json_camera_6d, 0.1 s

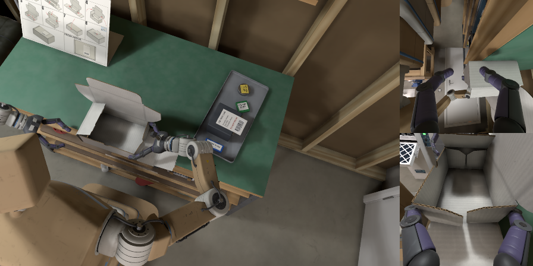R -252 23 1242, -87 -13 47, 32 -87 37, 126, tips 0 -85 138, 0 81 140. L -548 17 1221, 76 37 53, 19 -91 37, 51, tips 0 34 147, 0 -33 146. Base. Camera 1230, 9 -36 -93
{"right": {"position": [-0.252, 0.023, 1.242], "rotation": [-0.360, -0.477, -0.802, 0.324, -0.870, 0.372], "gripper": 0.126, "thumb": [0.000, -0.085, 0.138], "index": [0.000, 0.081, 0.140]}, "left": {"position": [-0.548, 0.017, 1.221], "rotation": [-0.622, 0.177, 0.763, 0.189, -0.911, 0.366], "gripper": 0.051, "thumb": [0.000, 0.034, 0.147], "index": [0.000, -0.033, 0.146]}, "base": [0.000, 0.000, 0.000]}

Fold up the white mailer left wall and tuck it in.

{"right": {"position": [-0.254, 0.025, 1.244], "rotation": [-0.360, -0.480, -0.800, 0.325, -0.868, 0.375], "gripper": 0.126, "thumb": [0.000, -0.072, 0.144], "index": [0.000, 0.058, 0.148]}, "left": {"position": [-0.577, -0.016, 1.220], "rotation": [-0.565, -0.023, 0.825, 0.301, -0.936, 0.180], "gripper": 0.050, "thumb": [0.000, 0.034, 0.146], "index": [0.000, -0.034, 0.147]}, "base": [0.000, 0.000, 0.000]}
